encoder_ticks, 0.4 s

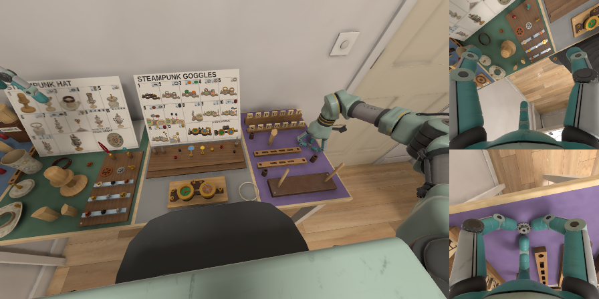R joints 74 58 -91 73 -119 86 32, 519 -467 800, 0 0 -100, -74 67 0, 28, tips 0 -22 133, 19 11 133, -19 11 132. L joints -20 142 13 87 -70 96 -111, 451 417 1184, 0 0 -100, 0 -100 0, 142, tips 0 82 147, 71 -41 147, -71 -41 147. Torso joints 361. Base. Head -8 52. Camera 100 -11 1388, 61 -9 -79, -14 -99 0
2887,2706,1008,2875,696,3030,2417,28,0,-22,133,19,11,133,-19,11,132,1818,3661,2190,3038,1256,3138,786,142,0,82,147,71,-41,147,-71,-41,147,361,0,0,2048,1957,2639

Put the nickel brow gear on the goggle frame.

2886,2706,1008,2875,697,3028,2417,18,0,-17,133,14,9,133,-15,9,132,1818,3660,2190,3038,1256,3138,786,142,0,82,147,71,-41,147,-71,-41,147,361,0,0,2048,1957,2639
